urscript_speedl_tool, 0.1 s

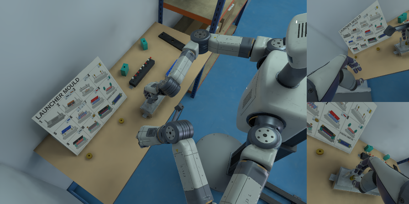R -13 945 584, -2 100 -3, -68 1 73, 22, tips 15 28 124, 24 65 125, 6 66 126, -10 40 66, -21 39 59. L -15 802 298, 1 100 0, 96 -1 -29, 23, tips 14 -28 125, 24 -65 125, 6 -66 126, -10 -40 66, -22 -39 60. Base. Camera 1045, 0 86 51, 100 0 0

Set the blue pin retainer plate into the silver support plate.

speedl(in_tool([-0.074, 0.026, -0.195, 0.00, 0.00, -0.04]), a=5) # right
rq_move(125) # right
set_thumb([0.000, -0.119, 0.000]) # right
set_index([0.000, 0.120, 0.000]) # right
set_middle([0.000, 0.115, 0.000]) # right
set_ring([0.000, 0.000, 0.000]) # right
set_little([0.000, 0.000, 0.000]) # right
speedl(in_tool([0.000, 0.000, 0.000, 0.00, 0.00, 0.00]), a=5) # left
rq_move(194) # left
set_thumb([0.000, 0.000, 0.000]) # left
set_index([0.000, 0.000, 0.000]) # left
set_middle([0.000, 0.000, 0.000]) # left
set_ring([0.000, 0.000, 0.000]) # left
set_little([0.000, 0.000, 0.000]) # left
set_base([0.000, 0.000, 0.00])
